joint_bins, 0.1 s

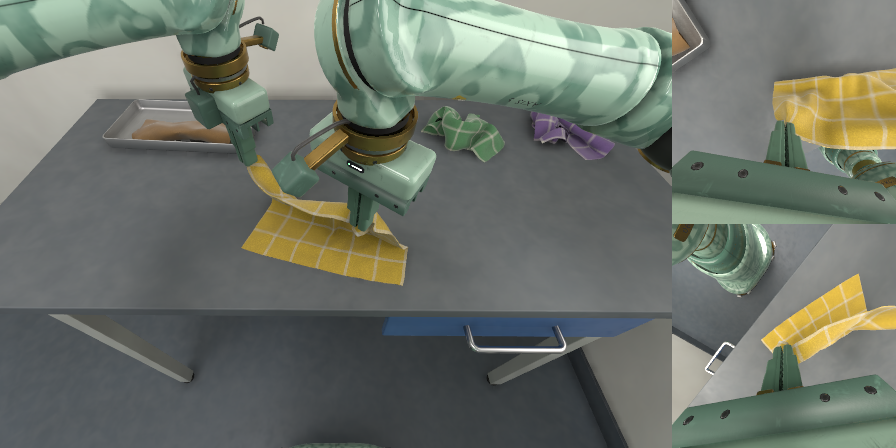R joints 99 19 -76 114 137 -129 -2, 395 -32 1033, 7 0 -100, 59 80 4, 2. L joints 108 31 -90 95 131 -112 56, 520 132 1027, 6 0 -100, -71 -71 -4, 2. Torso joints 293. Base. Head 0 52. Camera 159 0 1322, 62 0 -79, 0 -100 0

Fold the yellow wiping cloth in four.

137 124 126 126 131 131 139 0 131 126 131 123 131 123 118 0 128 128 128 128 128 128
